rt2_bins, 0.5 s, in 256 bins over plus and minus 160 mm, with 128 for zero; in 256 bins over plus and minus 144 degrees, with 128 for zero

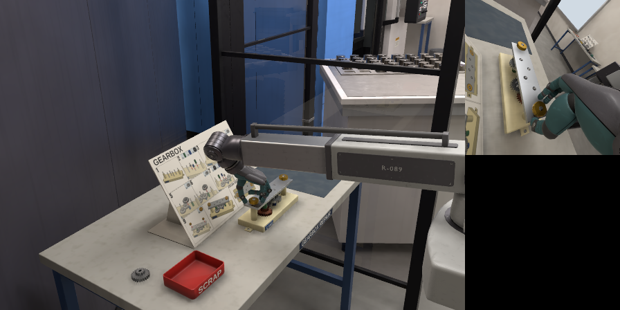R 685 -36 100, 0 0 -100, -69 -72 0, 40, tips 15 20 122, 24 75 123, 6 75 123, -9 32 78, -18 32 70. Base. Camera 22 999 778, 53 -75 -39, -82 -57 -3

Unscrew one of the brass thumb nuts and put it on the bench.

0 127 128 128 128 128 129 166 128 131 128 128 125 128 128 124 128 128 128 128 128 128 128 128 128 128
